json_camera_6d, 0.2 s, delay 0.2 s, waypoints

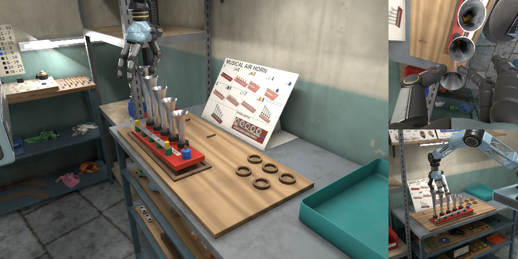R -184 -229 1081, 4 91 41, -69 33 -65, 22, tips 0 -27 173, 30 95 176, 0 19 176, -30 95 176. Base. Camera 523, -4 -91 -42
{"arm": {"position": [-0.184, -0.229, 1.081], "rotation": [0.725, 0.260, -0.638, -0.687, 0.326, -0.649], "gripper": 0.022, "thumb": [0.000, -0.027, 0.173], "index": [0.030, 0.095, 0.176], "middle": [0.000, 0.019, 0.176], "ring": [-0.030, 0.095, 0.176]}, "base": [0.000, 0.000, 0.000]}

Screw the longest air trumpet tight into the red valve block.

{"arm": {"position": [-0.190, -0.232, 1.085], "rotation": [0.727, 0.263, -0.634, -0.685, 0.326, -0.651], "gripper": 0.011, "thumb": [0.000, -0.028, 0.173], "index": [0.030, 0.095, 0.176], "middle": [0.000, 0.020, 0.176], "ring": [-0.030, 0.095, 0.176]}, "base": [0.000, 0.000, 0.000]}
